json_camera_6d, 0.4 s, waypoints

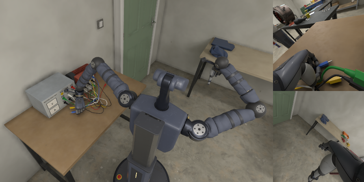R 521 -87 1189, -7 73 68, 49 -57 66, 96, tips 15 -12 123, 21 106 124, 4 106 125, -13 107 122, -28 104 102. L -492 180 1397, -28 75 60, -33 -66 67, 0, tips 18 -38 105, 19 -53 106, 6 -43 71, -10 -40 63, -21 -39 57. Base. Camera 1107, 7 -73 -68
{"right": {"position": [0.521, -0.087, 1.189], "rotation": [-0.868, -0.378, 0.321, 0.491, -0.569, 0.660], "gripper": 0.096, "thumb": [0.015, -0.012, 0.123], "index": [0.021, 0.106, 0.124], "middle": [0.004, 0.106, 0.125], "ring": [-0.013, 0.107, 0.122], "little": [-0.028, 0.104, 0.102]}, "left": {"position": [-0.492, 0.180, 1.397], "rotation": [-0.900, 0.010, -0.436, -0.334, -0.660, 0.673], "gripper": 0.000, "thumb": [0.018, -0.038, 0.105], "index": [0.019, -0.053, 0.106], "middle": [0.006, -0.043, 0.071], "ring": [-0.010, -0.040, 0.063], "little": [-0.021, -0.039, 0.057]}, "base": [0.000, 0.000, 0.000]}

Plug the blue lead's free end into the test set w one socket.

{"right": {"position": [0.521, -0.087, 1.189], "rotation": [-0.868, -0.378, 0.321, 0.491, -0.569, 0.660], "gripper": 0.096, "thumb": [0.015, -0.012, 0.123], "index": [0.021, 0.106, 0.124], "middle": [0.004, 0.106, 0.125], "ring": [-0.013, 0.107, 0.122], "little": [-0.028, 0.104, 0.102]}, "left": {"position": [-0.488, 0.161, 1.379], "rotation": [-0.907, 0.006, -0.420, -0.317, -0.665, 0.676], "gripper": 0.000, "thumb": [0.019, -0.047, 0.101], "index": [0.021, -0.044, 0.102], "middle": [0.007, -0.044, 0.066], "ring": [-0.010, -0.040, 0.058], "little": [-0.021, -0.039, 0.053]}, "base": [0.000, 0.000, 0.000]}
